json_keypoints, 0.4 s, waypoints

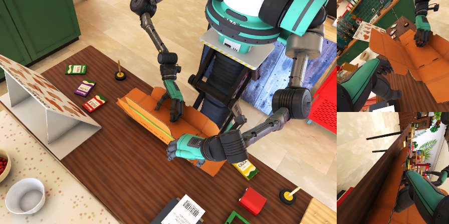R 399 -47 909, 67 -1 -74, 2 100 1, 73, tips 15 3 125, 21 90 125, 4 91 125, -13 91 121, -28 93 108. L 565 165 1044, 0 0 -100, -10 99 0, 61, tips 15 -8 125, 21 -84 125, 4 -85 126, -13 -85 122, -28 -88 109. Base. Camera 913 310 1750, -50 -34 -80, -63 78 6
{"right": {"points": [318.2, -45.6, 998.3, 397.7, -93.1, 908.9, 399.6, -0.1, 909.6], "thumb": [14.9, 2.5, 124.8], "index": [21.1, 90.4, 125.1], "middle": [4.3, 90.7, 125.3], "ring": [-12.5, 91.2, 121.5], "little": [-27.7, 92.9, 107.9]}, "left": {"points": [564.6, 165.1, 1164.2, 560.6, 205.5, 1044.2, 568.9, 124.6, 1044.2], "thumb": [14.7, -8.3, 124.8], "index": [21.3, -84.1, 125.4], "middle": [3.7, -85.3, 125.6], "ring": [-12.9, -85.5, 121.8], "little": [-27.7, -87.9, 109.3]}, "base": [0.0, 0.0, 0.000]}

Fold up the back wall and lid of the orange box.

{"right": {"points": [318.4, -42.3, 985.3, 395.6, -95.9, 896.3, 397.5, 1.4, 892.6], "thumb": [15.0, 2.9, 124.2], "index": [33.9, 99.3, 123.6], "middle": [3.9, 90.2, 125.6], "ring": [-12.5, 90.5, 121.4], "little": [-27.7, 93.0, 108.0]}, "left": {"points": [570.1, 120.3, 1131.8, 549.8, 143.1, 1013.7, 548.8, 99.7, 1013.5], "thumb": [16.9, -39.4, 119.7], "index": [21.0, -66.6, 123.9], "middle": [3.7, -75.1, 124.4], "ring": [-12.8, -77.6, 121.8], "little": [-27.6, -79.7, 109.4]}, "base": [0.0, 0.1, 0.000]}
